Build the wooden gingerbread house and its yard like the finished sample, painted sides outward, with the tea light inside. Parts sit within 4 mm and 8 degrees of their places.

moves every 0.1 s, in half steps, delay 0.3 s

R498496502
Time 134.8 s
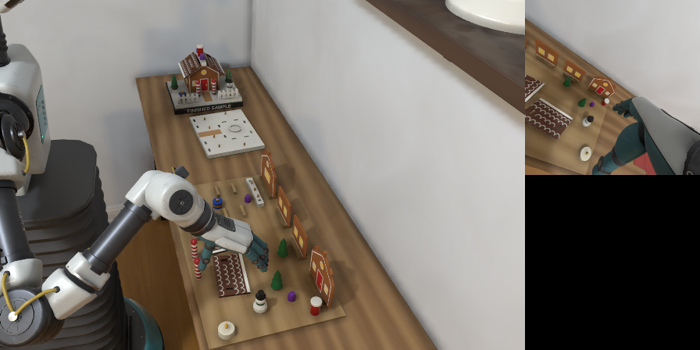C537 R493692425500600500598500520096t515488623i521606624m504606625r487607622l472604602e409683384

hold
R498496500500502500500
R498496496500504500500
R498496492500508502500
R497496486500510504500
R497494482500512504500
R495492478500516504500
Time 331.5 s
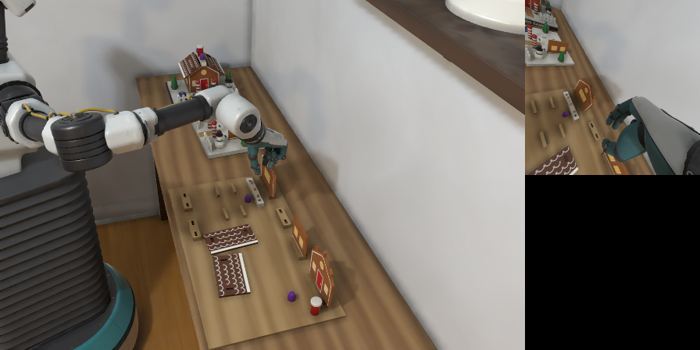C537 R509689503501600500564499576024t515527624i524566626m507566626r490540566l478539559e422636448

hold
hold
R502502494500504500500
R511508487500510500500
R523520475500518500500
R534530466500526500500
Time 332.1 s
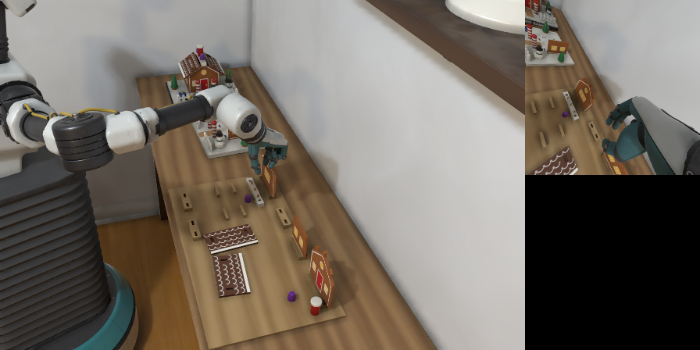C537 R509689503501600500564500577024t515527624i524566626m507566626r490540566l478539559e422636448

R547540455500534500500
R553546449500538500500
R555548447500540500500
R555548447500542500500
R551546453500538498500
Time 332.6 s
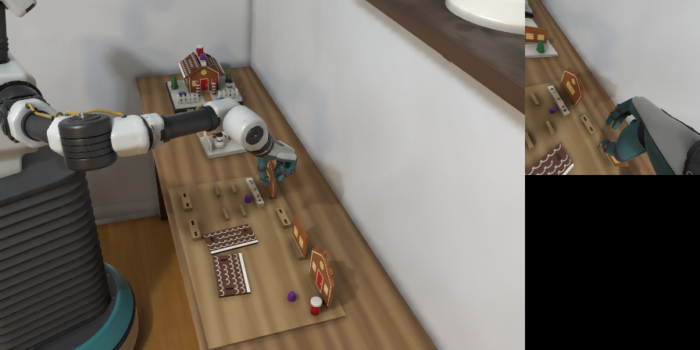C537 R518696495500600500579500562024t515527624i524566626m507566626r490540566l478539559e425636452

R542542460500532498500
R530534470498522498500
R517524481498514500500
R505514490500508500500
R498508498
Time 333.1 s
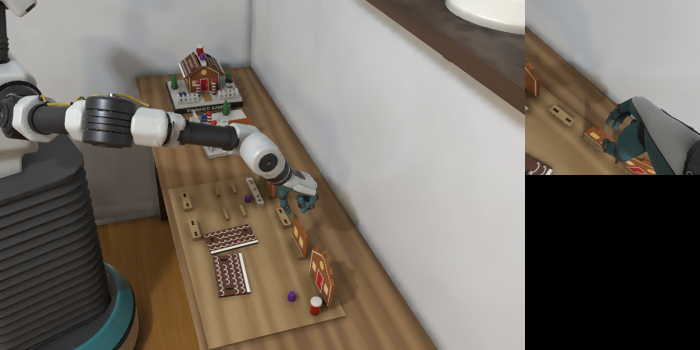C537 R530708484500600501593500536024t515527624i524566626m507566626r490540566l478539559e432633462

hold
hold
hold
hold
R492500502
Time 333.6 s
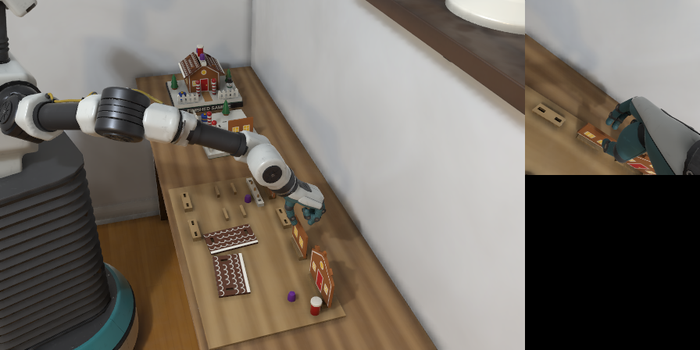C537 R534713481500600501596500530024t515527624i524566626m507566626r490540566l478539559e436633468

R490506501
R490516501498500498500
R490524501t500504500i500495500m500495499
R490528501
R490526501t500504501
R492518502t500499500m500499500
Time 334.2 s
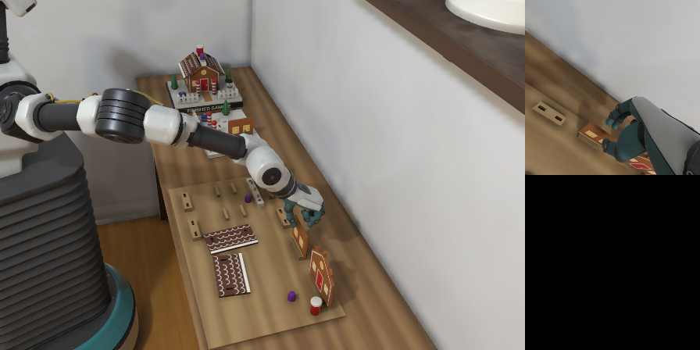C537 R533715481500600500595500530024t515527624i524566626m507566626r490540566l478539559e436634468

R492508502t500505499i499497499m500497499r500500499l500500499
R492500502t500501500i500499500m500501500r500500501l500499500
Rt500505499i499498499m500499499r500501500
Rt501508498i499497499m499497499r500501498l501500498
Rt500504500i500496500m500496500r500500501l501500500
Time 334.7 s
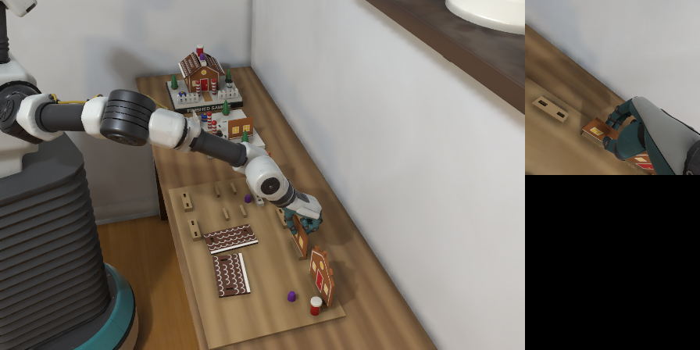C537 R533721481500600500595500530013t515532624i524560625m507560625r490540565l478539559e438636470

Ri501498501m500497501r500499501
Rt499495501i501503500m500497501
Ri500503500m500496501
Rm500495500
Rm500495500
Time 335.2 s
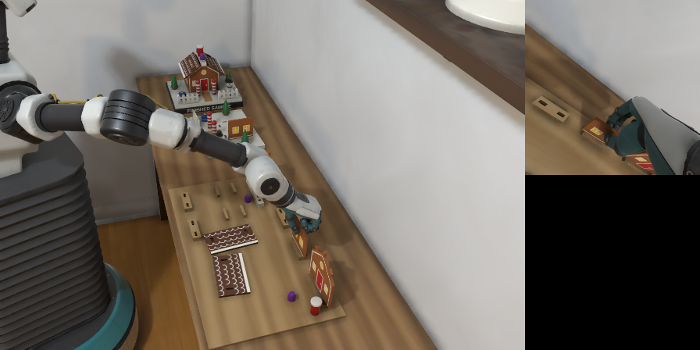C537 R533721481500600500595500530005t515536624i524557625m506557625r490540566l479539559e438636470

Rt501506499i500498500m500499499r500500499
Rt501512497i499495498m500497497r500500497l500501498
Rt501515496i499494498m499495497l501500497
Rt501511496m499493496r500500497l501500497
Rt501510497i499496499m499491496r500500497l501500497
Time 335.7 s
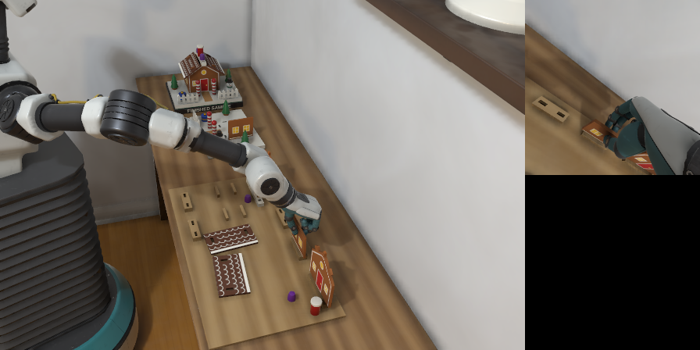C537 R533721481500600500595500530005t515536624i523557625m507554625r490540565l479539559e438636470

Rr500500497
Rr500500497l500500498
Ri500498499r500500497l500500498
hold
hold
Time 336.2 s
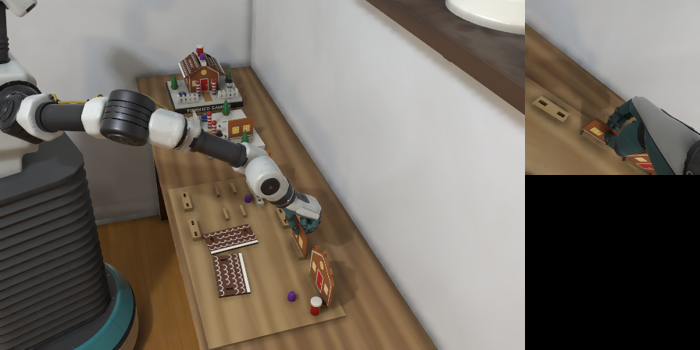C537 R533721481500600500595500530002t515537624i523554624m506554625r491540561l480539555e438636470

R492488502r499501498l500501499
R492480502
R490462501500502500500
R486446501500506500500t501511496i500497499r500502499l500501499
R482432503500514500500
R478428503500520500500
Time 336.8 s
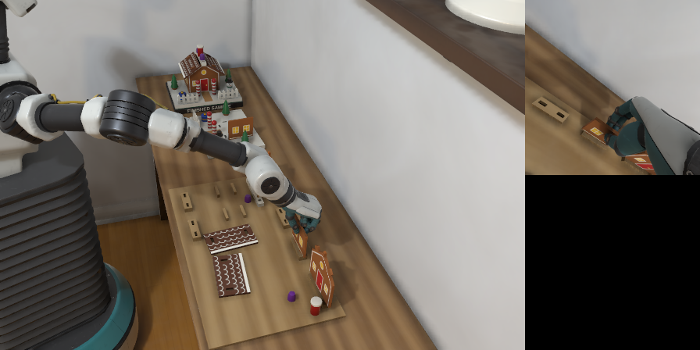C537 R533720481500600500595500530002t515537624i523555624m506554625r490540557l479540552e437636469

R476428505500528500500
R474432505500534500500
R472432504500540500500
R472432504498542500500
R470432504498542500500
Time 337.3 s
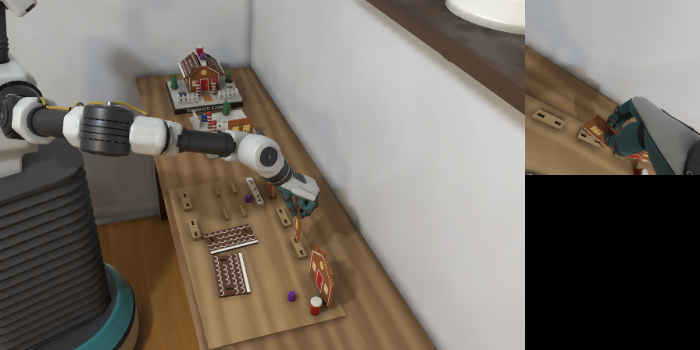C537 R530705481500600500599500517002t516538624i524555624m506553625r490542556l478541551e429636457

R470434504500542500500
R472436504500542500500
R472438504500540500500t499511496i499495498r500501499l500501500
R472446506500540500500
R472456506500540500500
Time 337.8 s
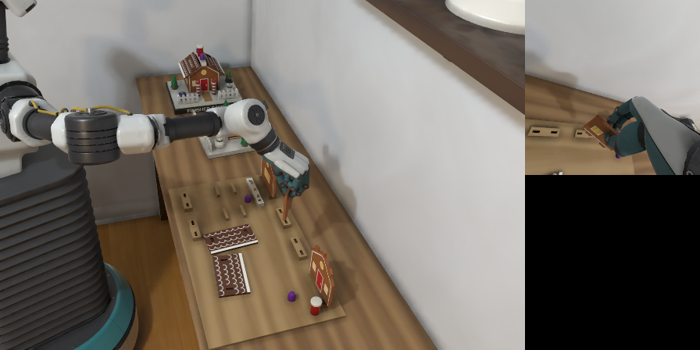C537 R524690483500600499598499482002t516538624i524555624m506553625r490542556l478541551e425635452

R472470504500542500500
R472482504500542500500
R472490504500540500500
R474494503500540500500
R472496504500540502500
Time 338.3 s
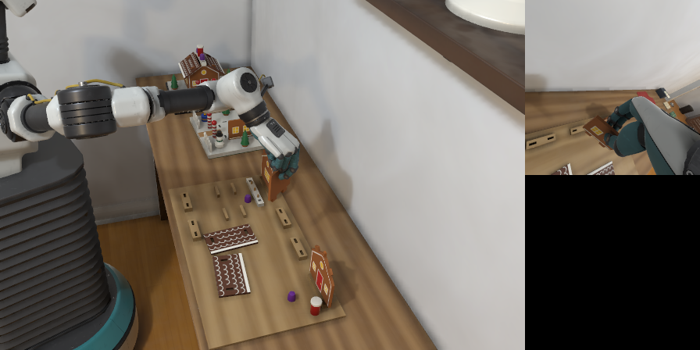C537 R518678484501600499586499449002t515537624i524555624m506553625r490543556l478542551e423624457

R472496504500542502500
R472496504500542500500
R474496505500540500500
R476496505500536500500
R478496503500532500500
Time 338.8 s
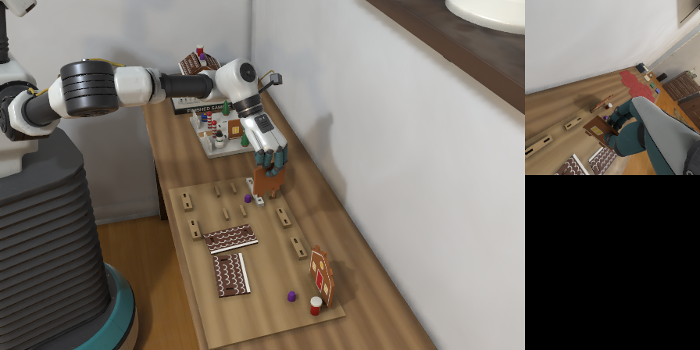C537 R512678485500600499563499422002t515537624i524555624m506553625r490543556l478542551e424616464

R482496503500524500500
R486496501500516500500
R492496502500508500500
hold
hold
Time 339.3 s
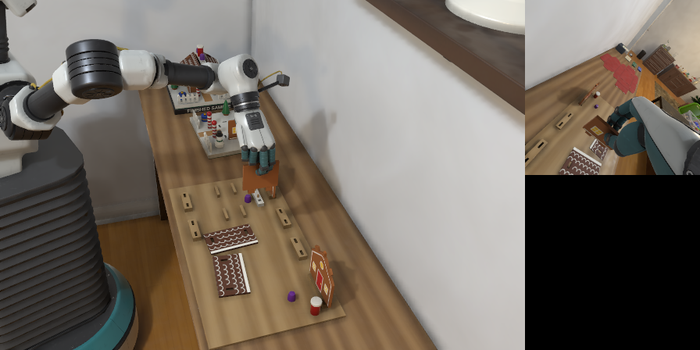C537 R507678486500600499537499407002t515537624i524555624m506553625r490543556l478542551e425611472

hold
B503504507
B509513519
B515523534
B520533547
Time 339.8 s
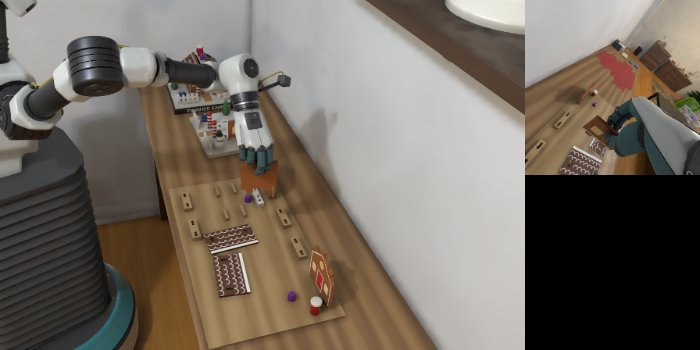C537 R506678486500600499534499406002t515537624i524555624m506553625r490543556l478542551e425610473

Rt498511497m500493497 B525541559
B529547568
R498496500 B531551574
B531552576
B530551574
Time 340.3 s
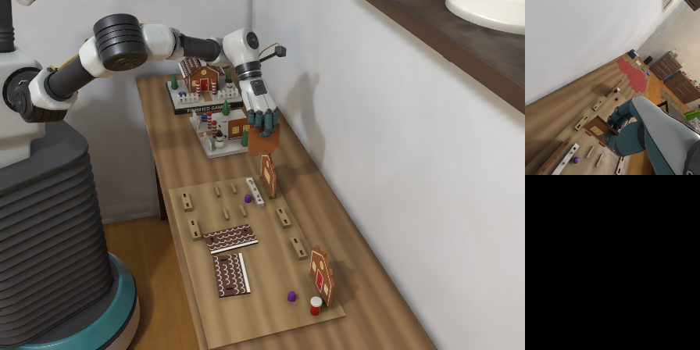C537 R509677533500600499548499412002t515537624i524555624m507553625r490543556l478542551e430610503

B528548570
B525543562
B521534551
B516526539
B510516525
